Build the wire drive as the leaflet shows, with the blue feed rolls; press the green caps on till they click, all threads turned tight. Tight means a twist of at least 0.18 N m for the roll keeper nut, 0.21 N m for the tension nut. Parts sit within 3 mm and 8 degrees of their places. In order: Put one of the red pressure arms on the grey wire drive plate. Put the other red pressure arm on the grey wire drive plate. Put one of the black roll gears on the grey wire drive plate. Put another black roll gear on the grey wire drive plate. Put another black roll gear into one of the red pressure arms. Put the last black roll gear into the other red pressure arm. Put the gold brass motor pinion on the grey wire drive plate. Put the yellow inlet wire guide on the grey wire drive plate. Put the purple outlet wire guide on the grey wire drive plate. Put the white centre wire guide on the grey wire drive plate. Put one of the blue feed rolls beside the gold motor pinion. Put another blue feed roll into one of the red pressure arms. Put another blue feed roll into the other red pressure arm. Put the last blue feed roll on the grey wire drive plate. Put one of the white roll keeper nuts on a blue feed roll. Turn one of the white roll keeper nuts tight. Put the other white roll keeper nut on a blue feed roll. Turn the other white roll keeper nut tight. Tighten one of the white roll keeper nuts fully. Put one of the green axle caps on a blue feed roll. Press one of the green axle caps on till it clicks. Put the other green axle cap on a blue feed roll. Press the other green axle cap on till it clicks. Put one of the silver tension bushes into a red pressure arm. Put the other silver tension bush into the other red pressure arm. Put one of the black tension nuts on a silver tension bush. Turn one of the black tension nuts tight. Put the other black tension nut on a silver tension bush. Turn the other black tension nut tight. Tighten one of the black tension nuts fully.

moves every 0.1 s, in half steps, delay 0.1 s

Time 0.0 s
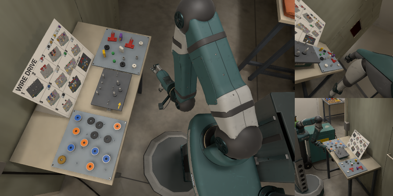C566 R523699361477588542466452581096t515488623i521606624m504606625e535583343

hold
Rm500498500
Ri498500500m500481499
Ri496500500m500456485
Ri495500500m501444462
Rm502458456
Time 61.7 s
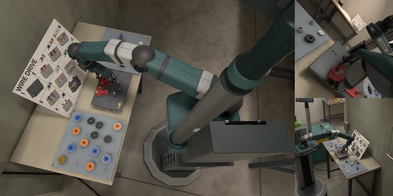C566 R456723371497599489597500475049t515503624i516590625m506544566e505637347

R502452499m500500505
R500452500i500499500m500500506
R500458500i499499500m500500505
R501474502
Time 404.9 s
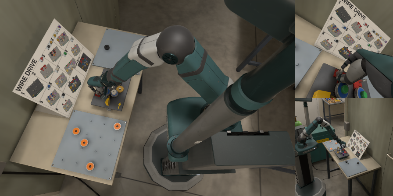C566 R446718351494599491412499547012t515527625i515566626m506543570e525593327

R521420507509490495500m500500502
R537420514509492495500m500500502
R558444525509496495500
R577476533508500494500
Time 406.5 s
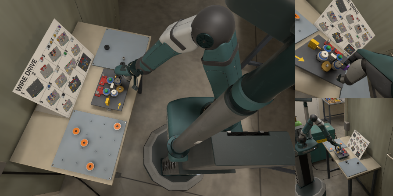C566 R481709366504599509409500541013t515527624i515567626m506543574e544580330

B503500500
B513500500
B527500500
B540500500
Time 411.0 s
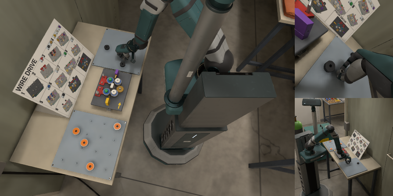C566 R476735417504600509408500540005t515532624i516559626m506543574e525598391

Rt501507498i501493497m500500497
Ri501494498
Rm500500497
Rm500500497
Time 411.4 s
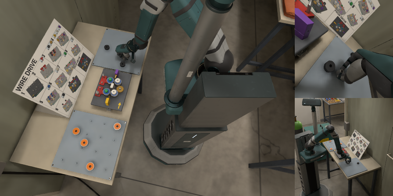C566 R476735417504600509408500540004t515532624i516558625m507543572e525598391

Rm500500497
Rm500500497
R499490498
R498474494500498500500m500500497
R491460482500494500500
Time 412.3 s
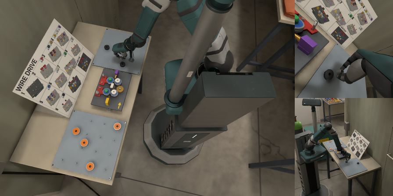C566 R472724410503599510406500533004t515532624i516558625m507544565e529590384

R453458422500480500500
R453460422498480501500
R453464422498482501500
R457468427499482498500
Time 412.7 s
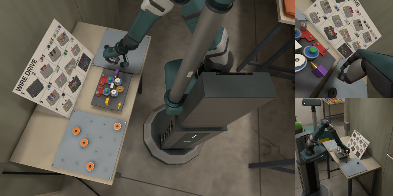C566 R462715394502599510402500518004t515532624i516558625m507545564e531586374

R462474433499484498500
R468482444498488501500
R474490454498490501500
R482496468
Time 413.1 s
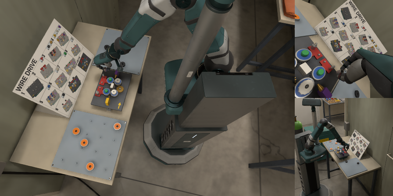C566 R454709381501599510400500507004t515532624i516558625m507545564e532584367

hold
R498500494500498500500
hold
hold
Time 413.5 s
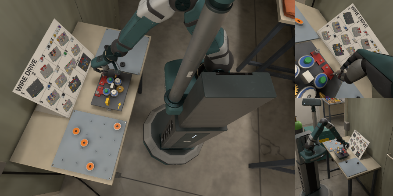C566 R452709377501600510400500503004t515532624i516558625m507545564e531584366

R500502500
R500506500503496500500
R499508498
R499510498
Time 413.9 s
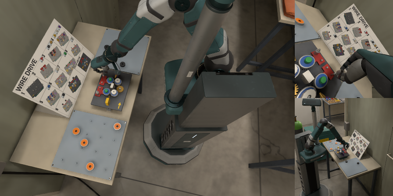C566 R451710376501599511400500502004t515532624i516558625m507545564e530585366

R500510500
R500510500
R502510499
R502510499
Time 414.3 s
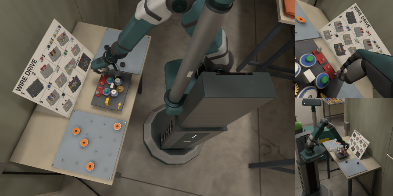C566 R451712376500599511400500501004t515532624i516558625m507545564e529586366

R501510502
R500510500
R500510500
R500510500
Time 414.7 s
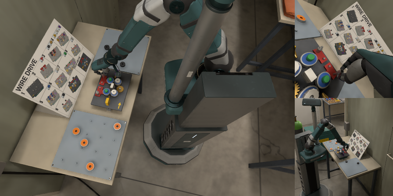C566 R451714376500599511400500501004t515532624i516558625m507545564e527587366

R502510499
R502512499
R502512499
R500510500
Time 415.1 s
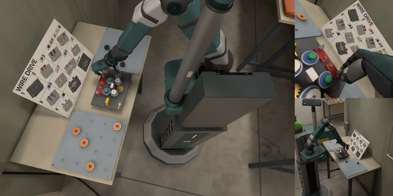C566 R451717376500599511400500501004t515532624i516558625m507545564e526589366

R500510500
R500510500
R500510500
R500510500
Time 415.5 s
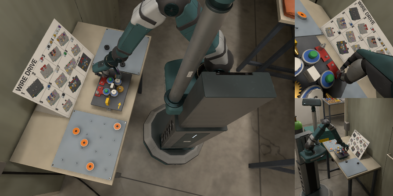C566 R451719376500599511400500501004t515532624i516558625m507545564e524590367

R500508500
hold
hold
Rt501505499i501496499
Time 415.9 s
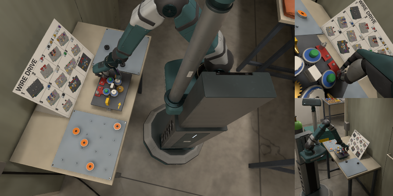C566 R451721376500599511400500501005t515532624i516559626m507545564e523591367

Rt500502500i500499500
Rt500499500i500501500
Rt500497500i499503500
Rt500497500
hold
Rt500501500i500503500m500500502
Rt500501500i500503500m500501504
Rm500500505
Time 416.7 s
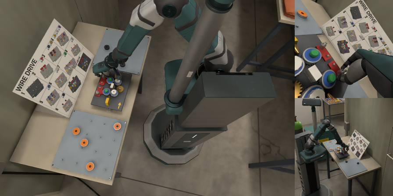C566 R451721376500599511400500501009t515529624i515561625m507545564e523591367

Rm499500504
hold
Rm500498504
Rm500499504
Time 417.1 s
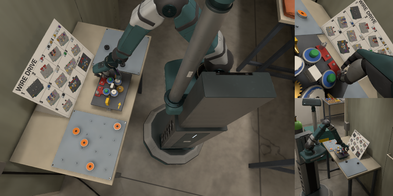C566 R451721376500599511400500501009t515530624i516564625m506545570e523591367

R502496499
R502480499m500501502
R501466504t500494500i499506500
R503468526503502500500t500489500i499511500m500500501
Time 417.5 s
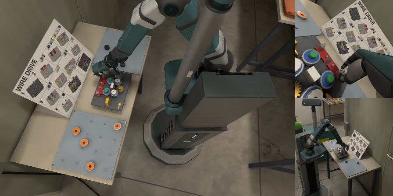C566 R451718376500599511400500501009t515530624i516564625m506544574e524590366

R501478550503506500500
R500496574504510499500t500493500i500506500
R501510591506512501500
R501516598507512499500
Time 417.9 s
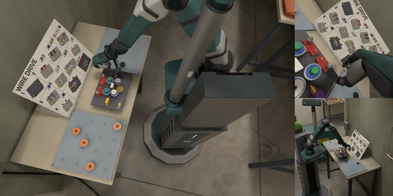C566 R451715389501599514400500507025t515519624i515575626m506544574e527588370

R503518600507510499500
R503518600507510499500
R503518600507510499500
R504520599507510499500
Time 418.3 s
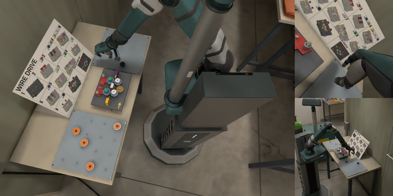C566 R451719410503598518401500515026t515518624i515575626m506544574e525593379

R503520594507510499500
R503518584506508501500
R502514573504506499500
R503512559504504499500
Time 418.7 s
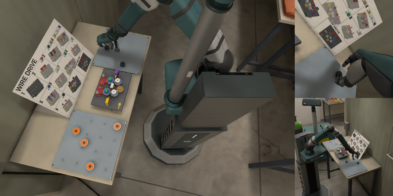C566 R452723429505597522402500522026t515518624i515575626m506544574e523599389

R503510546504502499500
R501504527503502500500
hold
R503500500
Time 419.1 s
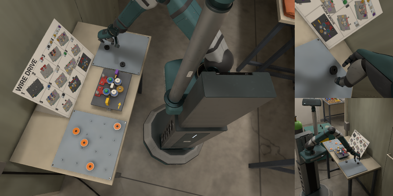C566 R452724437506597524403500523026t515518624i515575626m506544574e523602393

hold
hold
hold
R491518502
R483536501500498500500
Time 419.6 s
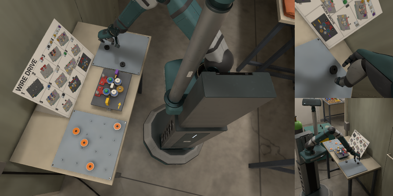C566 R452724437506597524403500524026t515518624i515575626m506544574e523602393

R483542501
R490540500
R496532501
R500522500
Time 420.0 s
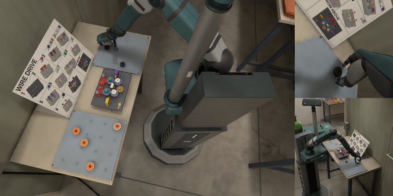C566 R449733438506597524403500523026t515518624i515575626m506544574e519609395

R500510500
hold
hold
Rt500506500i500494500
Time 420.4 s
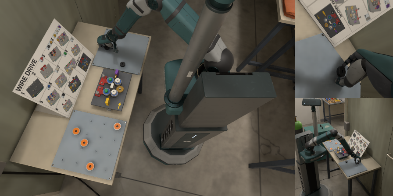C566 R449736438506597524403500523026t515518624i515575626m506544574e518612396

hold
Ri500494500
Rt500505500i500494500
R500500500i500497500
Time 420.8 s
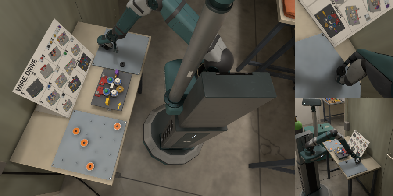C566 R449736438506597524403500523018t515524624i515569626m506543574e518612396

Rt500503499i500496499
Rt501506498i501492498m500500497
Rt501507498
Rt501509498i501491498m500500497
Rm500500497
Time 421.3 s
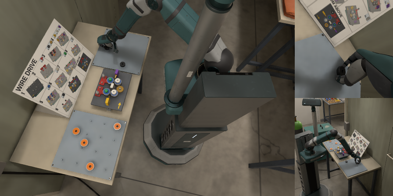C566 R448736438506597524403500523016t515524624i515568625m506544572e518612396

Rm500500497
Rm500500497
hold
R500496500m500500497
R500480497
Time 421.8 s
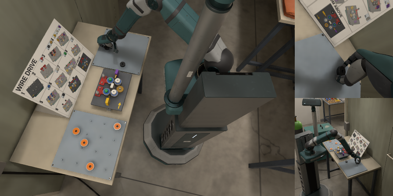C566 R448736438506597524403500523016t515525624i515568625m506544568e518612396

R501462492500498500500
R502452470500496500500m500500497
R505448448500492500500
R504450428500488500500
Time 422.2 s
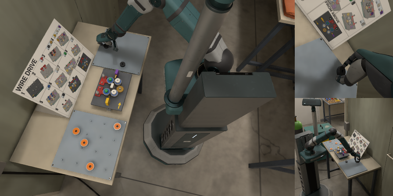C566 R449729435505597524402500521016t515525624i515568625m507544565e520606393

R504454415500486500500m500501499
R503460408499484498500
R505466404499484498500
R506470401499482498500
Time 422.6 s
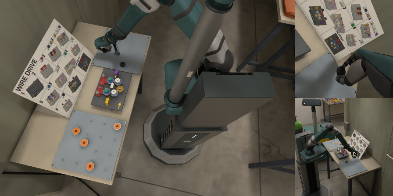C566 R450719417502597525401500511016t515525624i515567625m507544563e524595383

R503472401500482500500
R503476401500482500500
R505480404499482498500
R504484412499484498500
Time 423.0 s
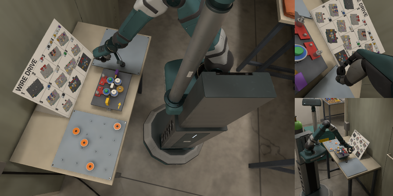C566 R451713399499597525400499499016t515525624i515568625m507545563e528588373

R503488423500486500500
R502496435500488500500
R501500450500490500500
R500502472
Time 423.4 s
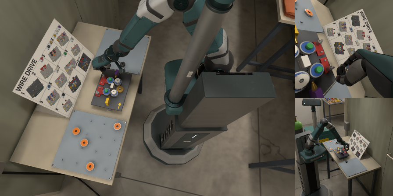C566 R452710381496597525401500487016t515525624i515567625m507545563e530585366

hold
R499500496499500498500
hold
hold
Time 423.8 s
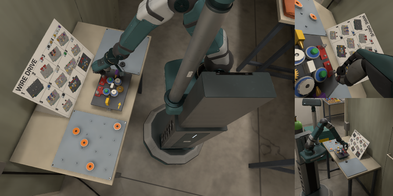C566 R452710377496597524401500483016t515525624i515568625m507545563e530585365

hold
R502504499502496503500
R500506497507492505500
R500508497505494503500
